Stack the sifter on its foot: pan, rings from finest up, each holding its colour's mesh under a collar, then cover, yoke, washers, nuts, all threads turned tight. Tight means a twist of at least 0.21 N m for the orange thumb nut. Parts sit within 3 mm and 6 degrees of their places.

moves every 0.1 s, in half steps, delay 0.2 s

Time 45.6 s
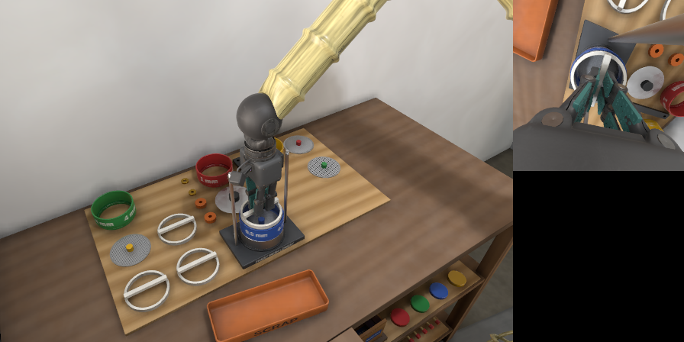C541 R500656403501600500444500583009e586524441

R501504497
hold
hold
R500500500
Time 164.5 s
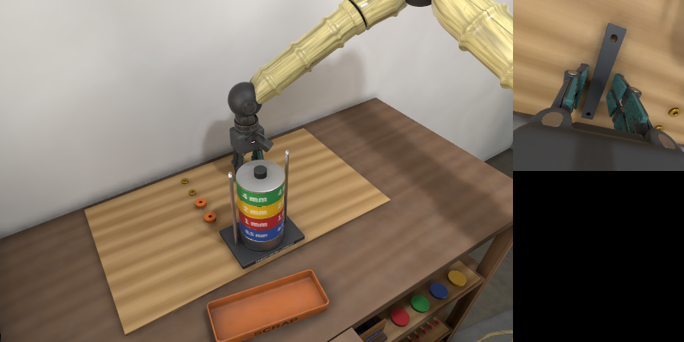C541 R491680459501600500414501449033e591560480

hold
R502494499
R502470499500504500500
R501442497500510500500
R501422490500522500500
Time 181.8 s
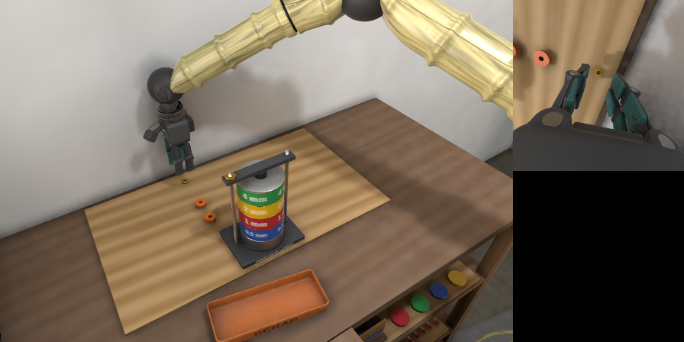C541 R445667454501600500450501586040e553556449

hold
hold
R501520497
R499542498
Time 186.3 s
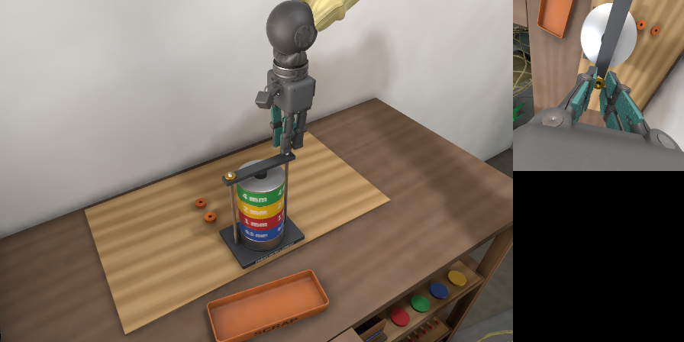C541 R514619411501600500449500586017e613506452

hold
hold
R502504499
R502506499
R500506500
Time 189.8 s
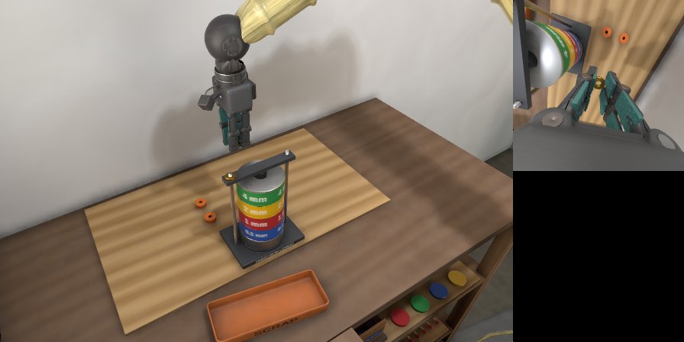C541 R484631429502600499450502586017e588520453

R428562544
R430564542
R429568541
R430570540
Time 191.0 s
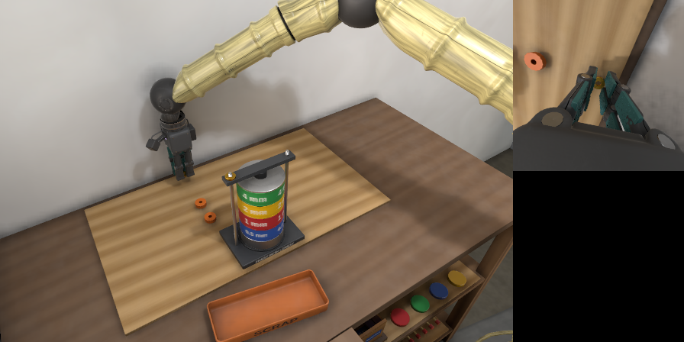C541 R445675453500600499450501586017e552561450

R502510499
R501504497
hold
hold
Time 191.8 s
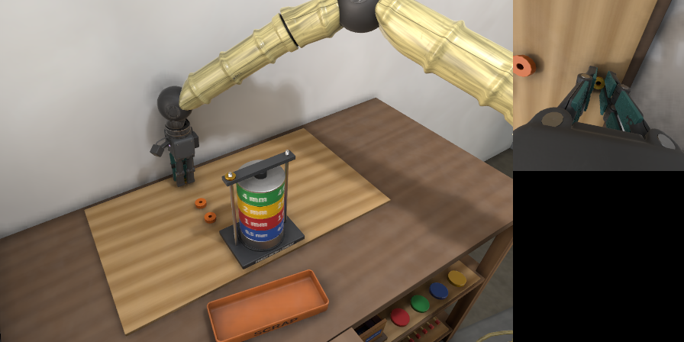C541 R445680453496600496450501586017e553563453

hold
R501494497
R502476499504500495500
R502454499507500488500
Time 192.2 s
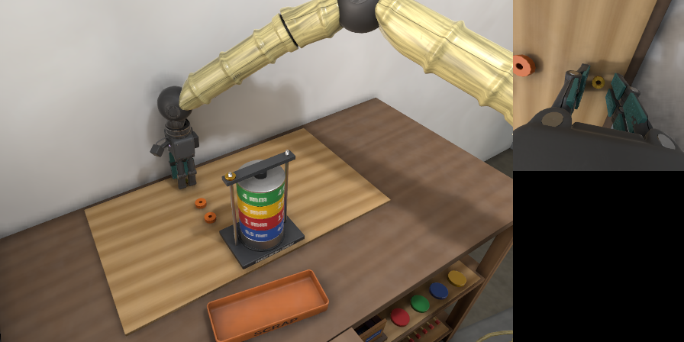C541 R445680453496600496450501586040e553563453

R501430497506500491500e496462476
R500422500
R503446501502500499500
hold
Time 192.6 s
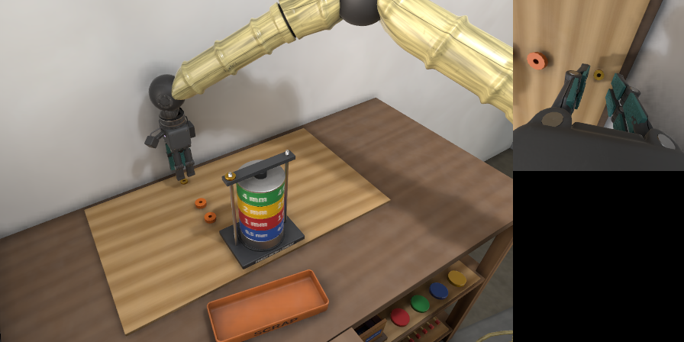C541 R445669453501600500450500586040e552558450

R497510499
R497516499
R502510499
R502504499
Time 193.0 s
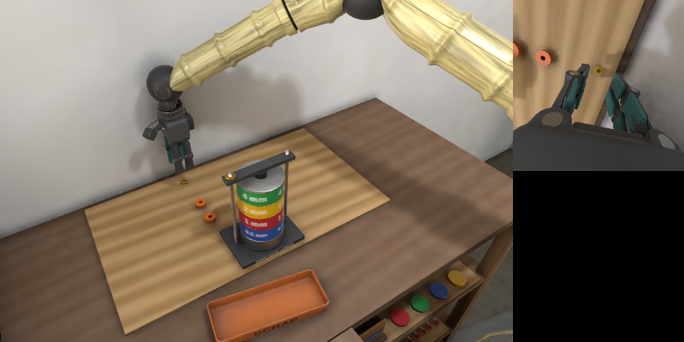C541 R445666454501600500450500586040e553555449

hold
hold
hold
hold
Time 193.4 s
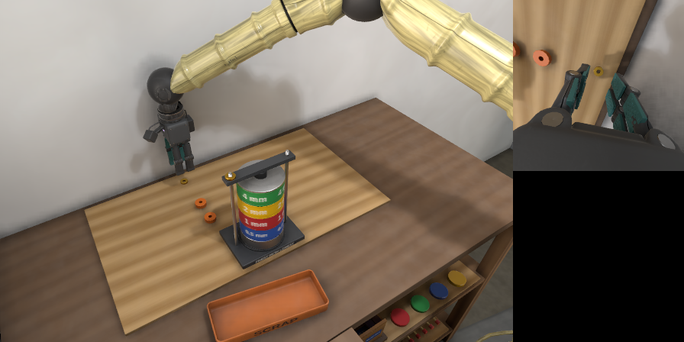C541 R445667454501600500450500586040e553556449

hold
R499520498
R498542497
R498554497
R499550498
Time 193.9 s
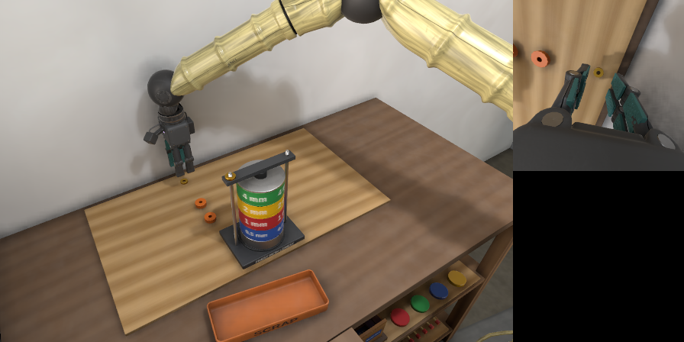C541 R445670453501600500450500586040e552557449

R502536499
R502520499
R500512500
R500506500
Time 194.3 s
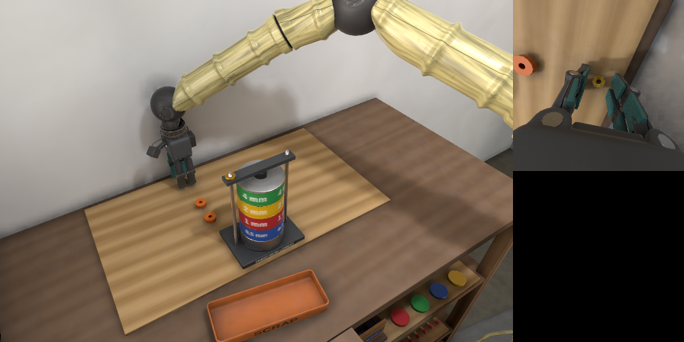C541 R445680453501600500450501586040e550563449

hold
R502498499500500500469
hold
hold
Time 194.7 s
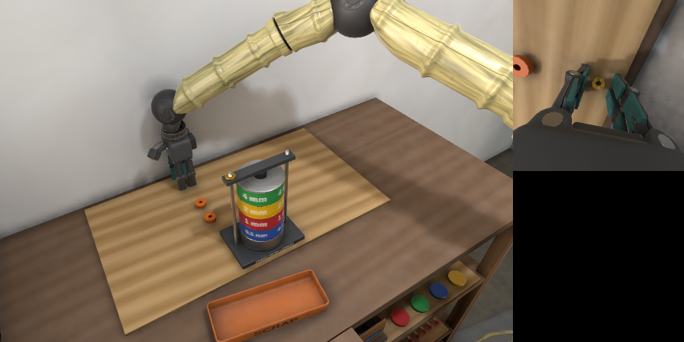C541 R445681453501600500450501586040e549564449

hold
R500494500
R502468499e505478497
R506438494
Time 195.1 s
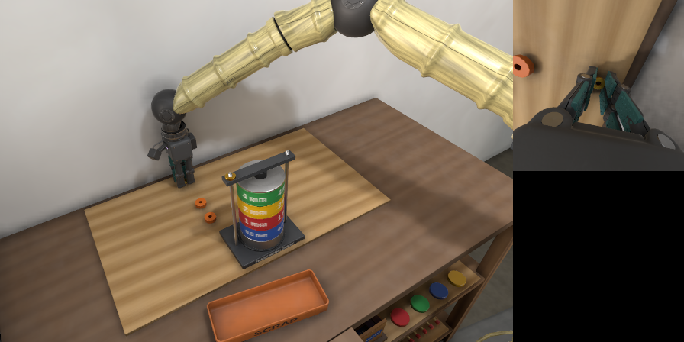C541 R445681453501600500450501586017e549564449

R520416484
R539410476
R551410468
R559418465e556422508
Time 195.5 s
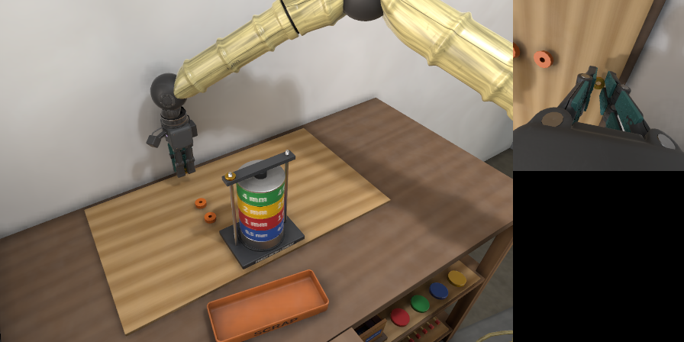C541 R448667451501600500450500586017e553556450

R564424462e557426505
R567426457e559430506
R570430458e562436506
R572432456e564440505
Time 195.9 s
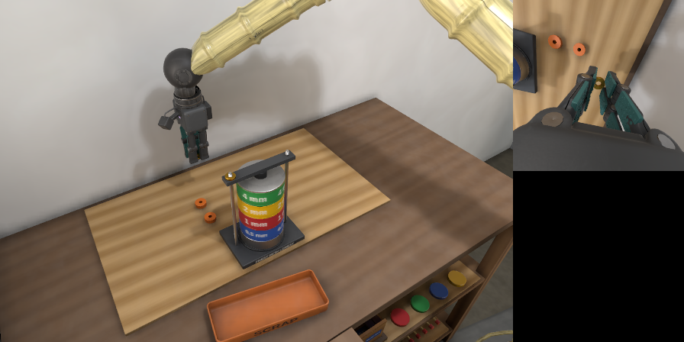C541 R460650444500600501449500586017e566539452

R572436454e565444504
R574438453e566446501
R577440453e566450501
R577442453e568452500
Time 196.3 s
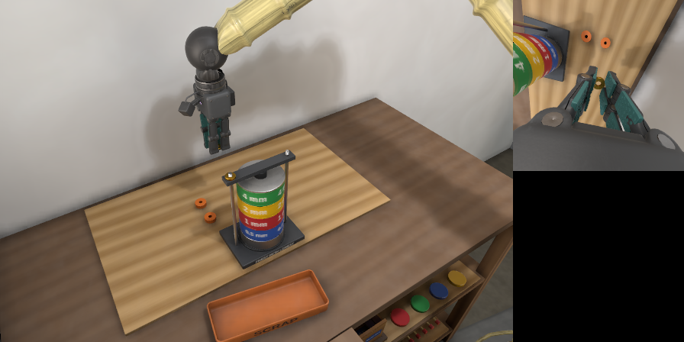C541 R476636434500600501449500586017e580525453

R579444452e567456499
R580448451e568458497
R582452450e568462497
R584458449e567466496
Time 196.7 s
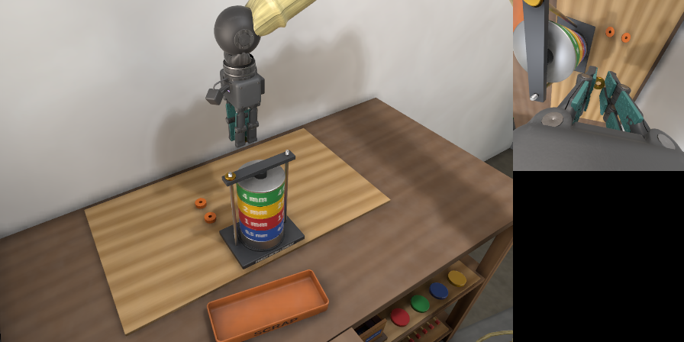C541 R492623424500600501449500586017e595515453

R580472451e561472497
R571488455e549480498
R545508470e524492500
R522522485e501500502
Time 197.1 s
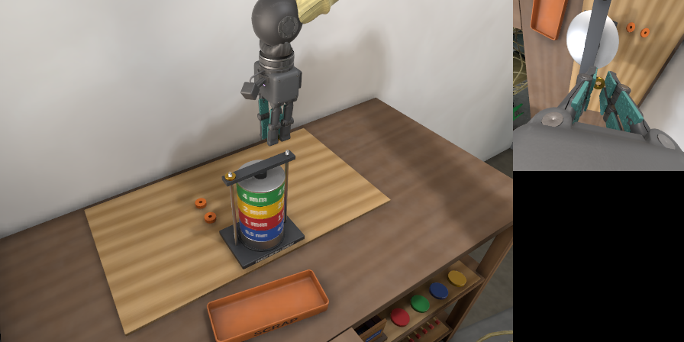C541 R510615414500600501449499586017e610507452

R507522496e494504502
R502512499e496502501
hold
hold
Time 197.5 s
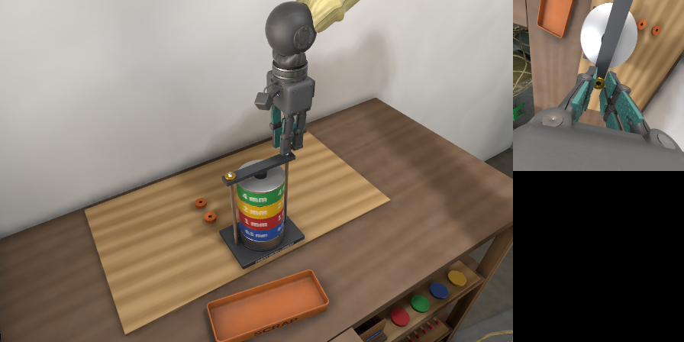C541 R514619411501600500449500586017e613506452

hold
hold
R500504500
R499506498
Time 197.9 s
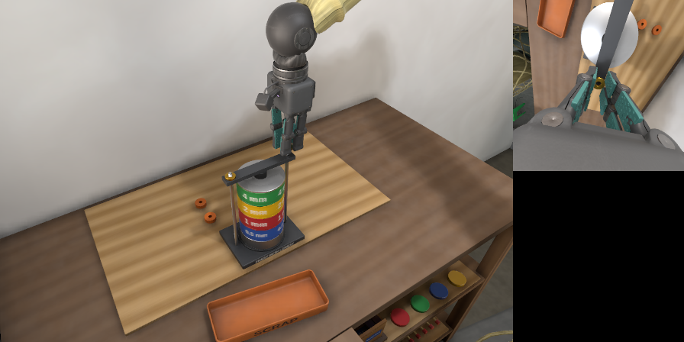C541 R514619411501600500450500586017e613506452

R499506498
hold
R500502500
hold
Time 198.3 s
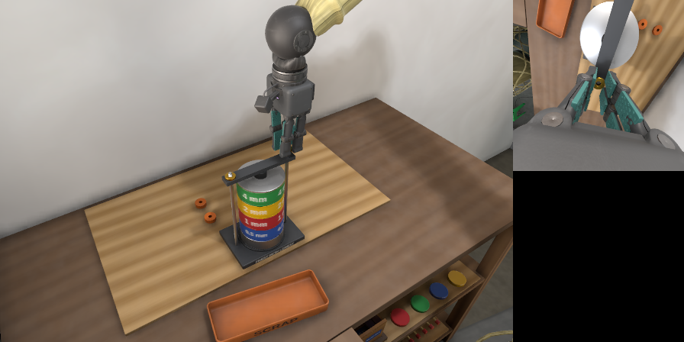C541 R514620411501600500450500586017e612506452

R500502500
hold
R502502499
R501504497
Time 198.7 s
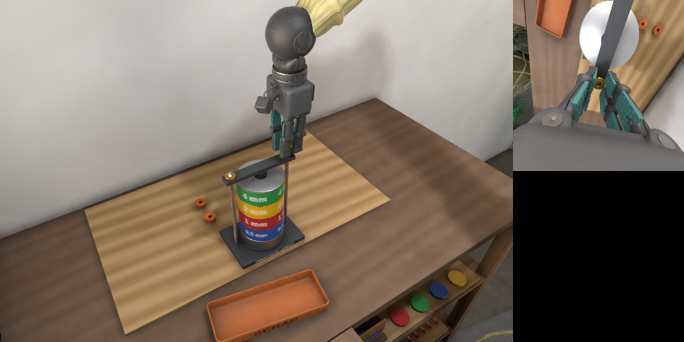C541 R514621411501600500450500586017e612506452

hold
hold
hold
R500506500
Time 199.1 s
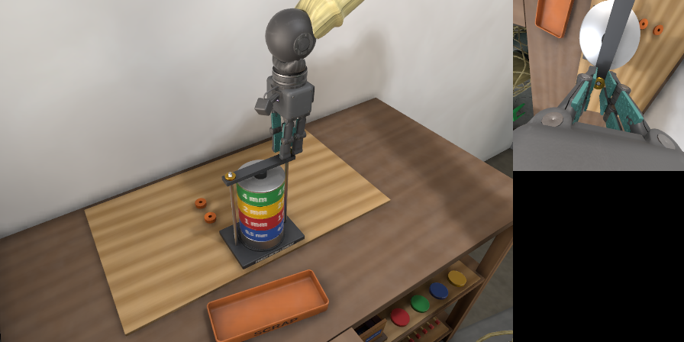C541 R514622411501600500450500586017e611506452

R500512500
R500510500
R502506499
hold
hold
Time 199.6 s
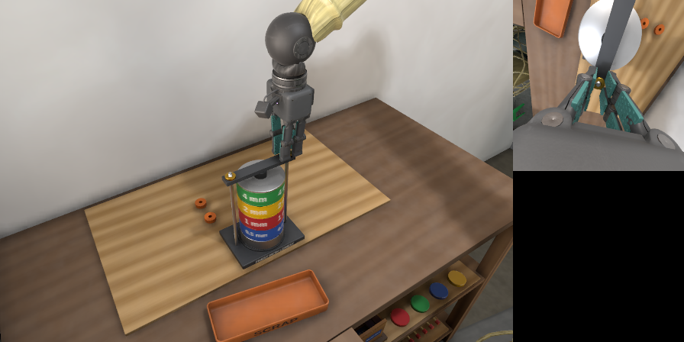C541 R514623411501600500450500586017e611507452

hold
R499500498500500500523
hold
hold
hold
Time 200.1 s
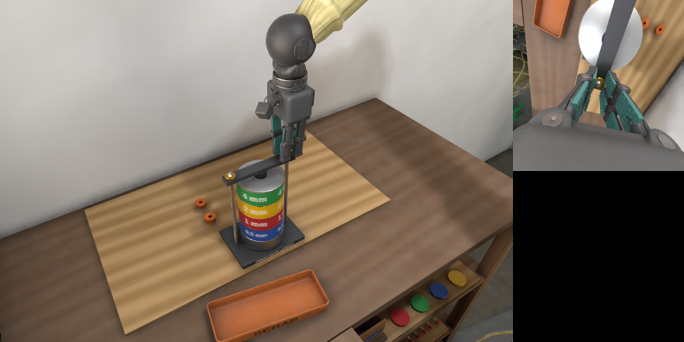C541 R514624411501600500450500586018e610507452

R500486500500496500500
R499462498500488500500
R493444500500480500500
R484438501500472500500
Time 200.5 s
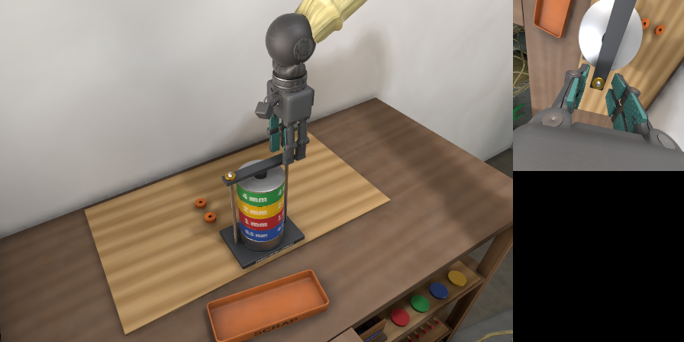C541 R514623411501600500449500586040e611507452

R471446503500466500500e497506507
R456460503500464500500
R445478504500464500503
R438496505500464500500
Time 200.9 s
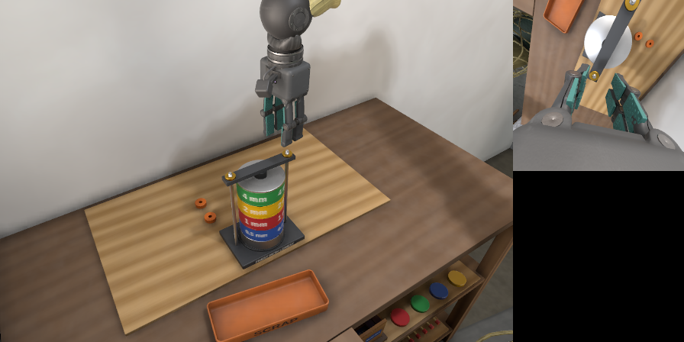C541 R511610411501600500432500574040e613508455

R437512506500464500500
R438524505500464500500
R443532505500464500500
R447536504501464502500
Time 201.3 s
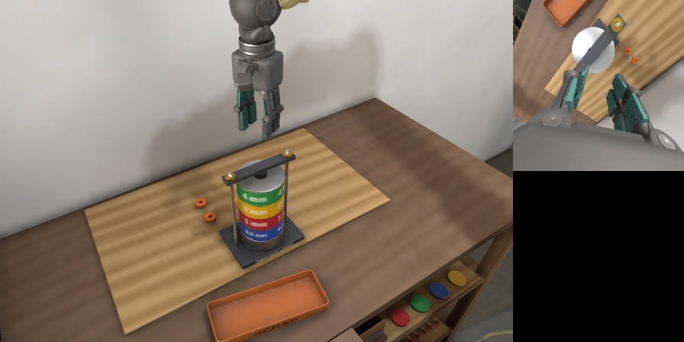C541 R498609413501600500415501553043e603513456

R449540503501464502500
R450544505501464502503e450532497
R453548502500464500500e453534498
R458550502498464501500e457536500
